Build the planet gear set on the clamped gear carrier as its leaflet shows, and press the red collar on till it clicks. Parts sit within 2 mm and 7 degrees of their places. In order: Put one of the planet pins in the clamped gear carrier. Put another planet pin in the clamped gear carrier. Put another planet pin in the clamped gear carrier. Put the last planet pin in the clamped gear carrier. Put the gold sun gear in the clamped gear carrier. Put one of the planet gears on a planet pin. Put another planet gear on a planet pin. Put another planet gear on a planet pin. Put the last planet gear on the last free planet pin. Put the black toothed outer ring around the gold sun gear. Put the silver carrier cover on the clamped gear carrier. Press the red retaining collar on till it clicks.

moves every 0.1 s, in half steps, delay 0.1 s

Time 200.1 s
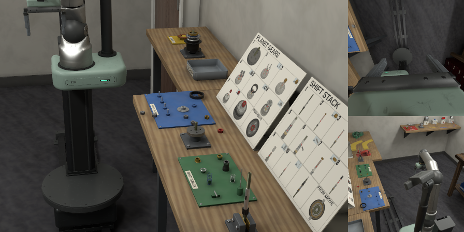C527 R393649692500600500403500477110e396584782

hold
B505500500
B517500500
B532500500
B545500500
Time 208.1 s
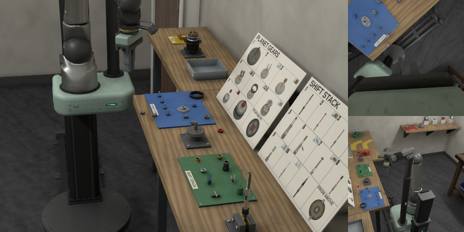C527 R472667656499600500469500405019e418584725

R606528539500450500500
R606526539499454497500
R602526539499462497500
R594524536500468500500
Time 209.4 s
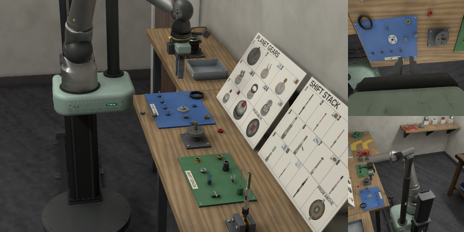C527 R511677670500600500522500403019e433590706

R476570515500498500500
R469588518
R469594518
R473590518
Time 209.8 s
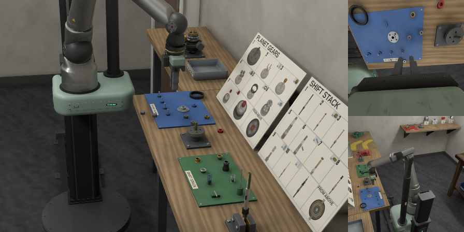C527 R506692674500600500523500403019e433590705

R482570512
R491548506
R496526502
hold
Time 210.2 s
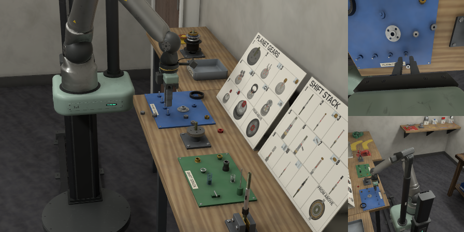C527 R502708676500600501523501403019e436593701

hold
hold
hold
R503512499e503506488
R503524499e508510481
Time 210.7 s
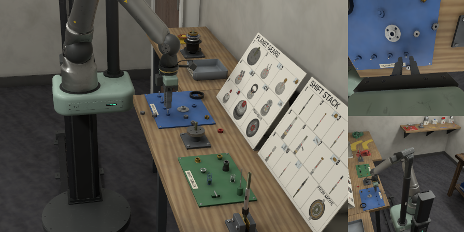C527 R502709677500600500523500403019e436593701

R503524499
R502516501
R500510500
hold
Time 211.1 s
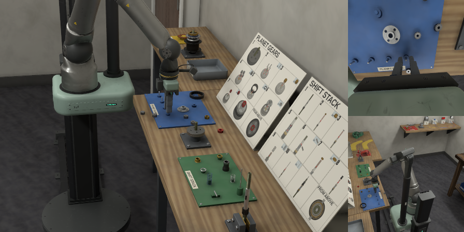C527 R502714677500600500523501403019e438595698

hold
R500500500498500499482
hold
hold
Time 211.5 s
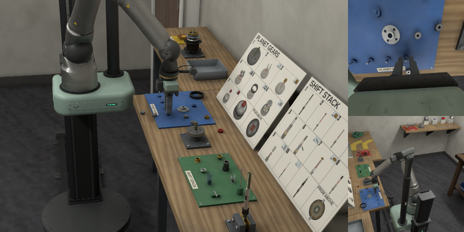C527 R502714676500600500523500403004e438595698

hold
hold
hold
R500486500
R501468498
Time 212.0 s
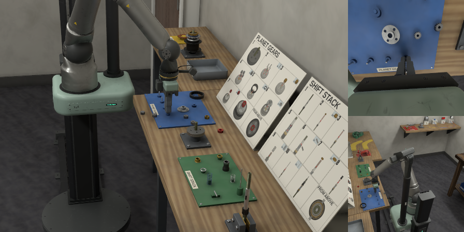C527 R502714677500600500523500403004e438595698

R508446488
R518428473
R535434444
R552450414
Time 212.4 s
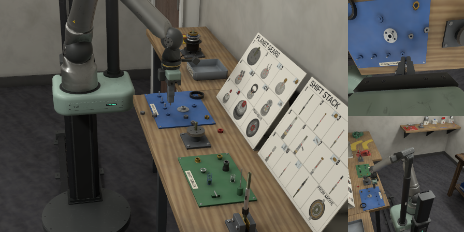C527 R505701672501600500523499403004e435592701

R562472399
R564484396
R565490394
R563494398
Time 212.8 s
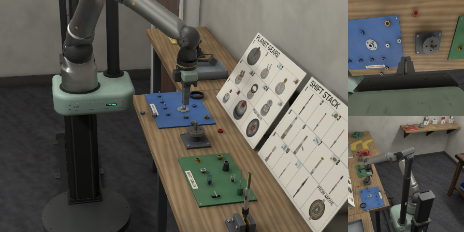C527 R519694650500600500523500403004e442601689

R554508416
R539520437
R522520467
R507516490
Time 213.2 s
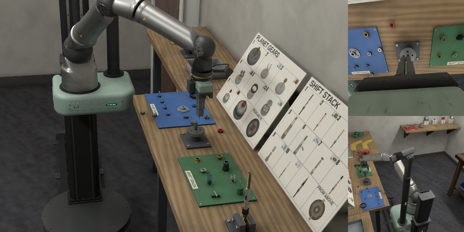C527 R529696633500600500523500403004e453615678

R501508498
hold
hold
hold
R500516500
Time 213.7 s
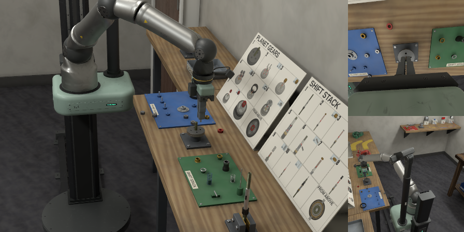C527 R530698633500600500523500403004e454617677

R500530500
R500532500
R500524500
R500518500
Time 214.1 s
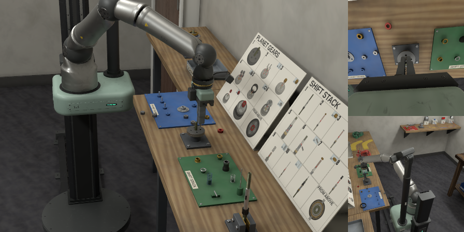C527 R530703633500600500523500403004e454618676

R502514501
R502510501
R500510500
hold
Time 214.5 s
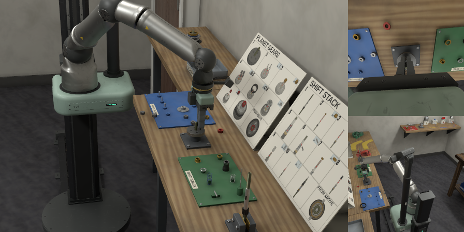C527 R530706633500600500523500403004e455619676

hold
R500500500500500500510
R500500500502500501509
hold
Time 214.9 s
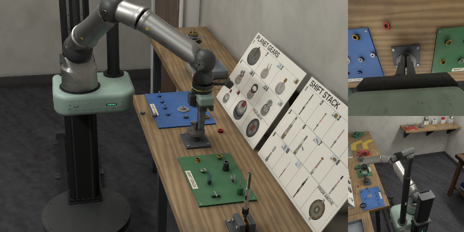C527 R530706633500600500523500403014e455619675

hold
hold
hold
R500470500
R496444507
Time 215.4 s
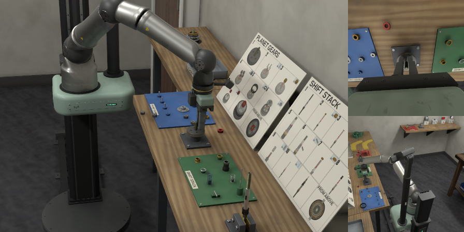C527 R530706633500600500523501403013e455620675

R480448534
R464470565500500500506
R453490589
R444508602
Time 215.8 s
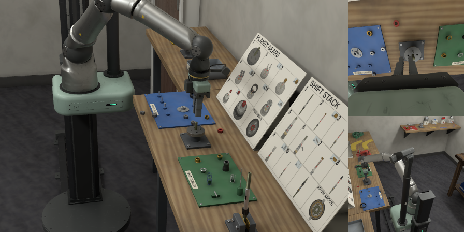C527 R525697640500600500523500403014e450610681

R442514606
R442514606
R444514607
R444516607
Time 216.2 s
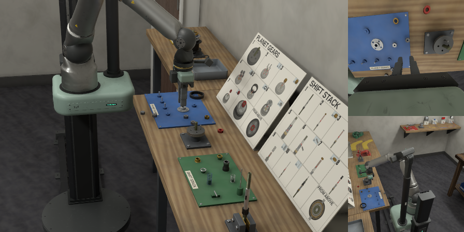C527 R513699663500600500523500403019e440597695

R445522598
R453528586
R467534560
R483534532
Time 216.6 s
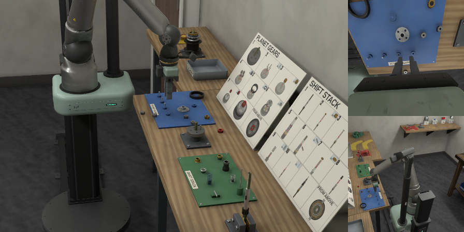C527 R501704685500600500523500403019e433589708

R494522513
hold
hold
hold
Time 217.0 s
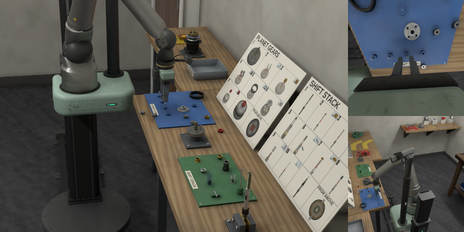C527 R498709690500600500523500403019e434590709

R503514499
R503526499
R503524499
R502516501
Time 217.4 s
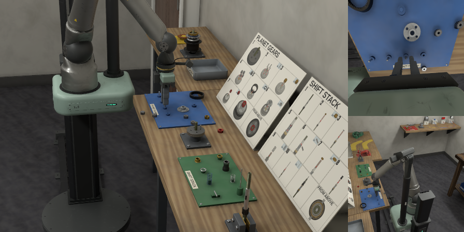C527 R499712690500600501523501403019e436591707

R500510500
hold
hold
R500500500500500500482
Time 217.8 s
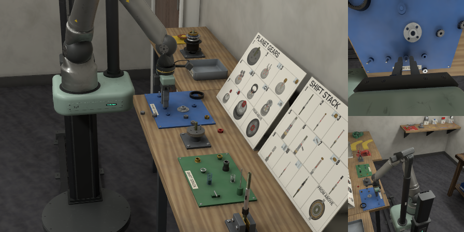C527 R499714690500600500523500403019e437592705

hold
hold
hold
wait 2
R500486500
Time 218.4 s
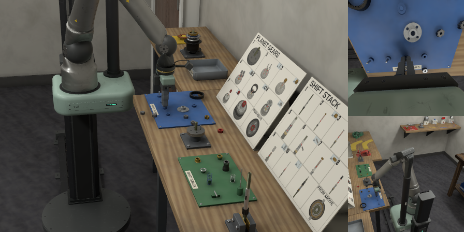C527 R499714690500600500523500403004e437592705

R502470497
R506448484
R512436467500500500500
R526442436
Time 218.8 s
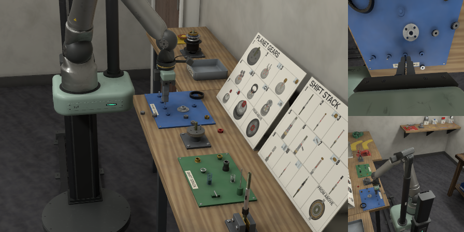C527 R500708688500600500523500403004e434590708

R536458409e508520452
R540476392
R541484391
R543488392
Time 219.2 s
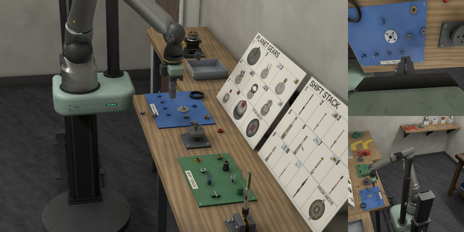C527 R507697670500600501523501403004e435593700

R542488389
R543488392
R541492395
R534504412
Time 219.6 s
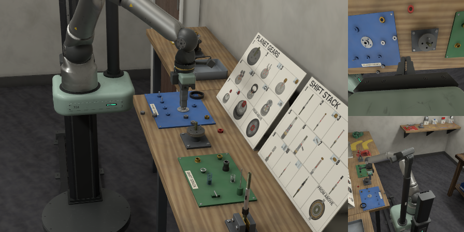C527 R516694645500600501523501403004e442604686

R523520436
R514532468
R506536492
R500522500
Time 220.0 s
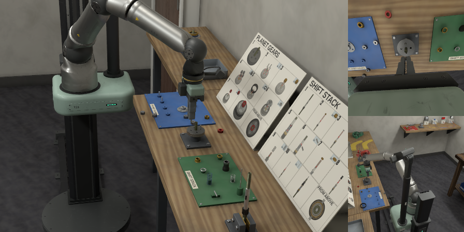C527 R522698631500600501523501403004e448614677

hold
hold
hold
R500514500
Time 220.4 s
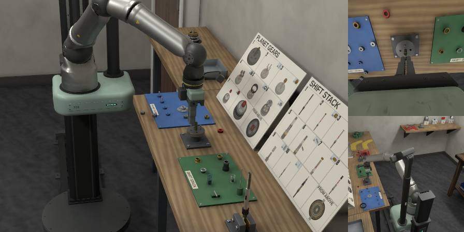C527 R522701631500600500523500403004e449614676

R500526500
R500524500
R500514500
R500510500
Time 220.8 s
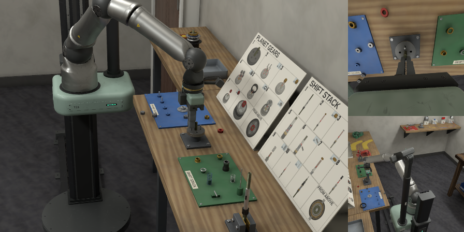C527 R522705631500600500523500403004e449616675

R500510500
hold
hold
R500502500500500500510
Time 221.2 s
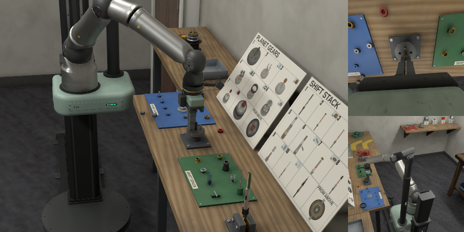C527 R522707631500600500523500403004e450616675

R500502500500500500509
R500500500
hold
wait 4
R500470500
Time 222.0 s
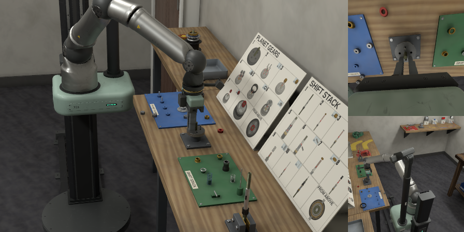C527 R522707631500600500523500403013e450616675

R498442506500502500500
R485448538500514500500
R473470573500530500506
R464490598500548500500
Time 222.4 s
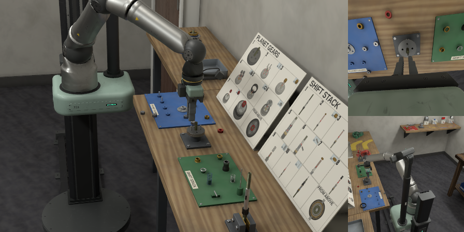C527 R521698634500600500519500402013e447611679

R460504610500564500500
R460510610502572501500
R461512606502576501500
R463512603502578501500
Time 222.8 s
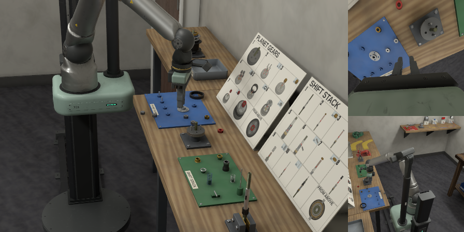C527 R512698658500600500473500404019e441597696

R464510601502578501500
R463510603500576500500
R463512607500574500500
R463520607502568501500
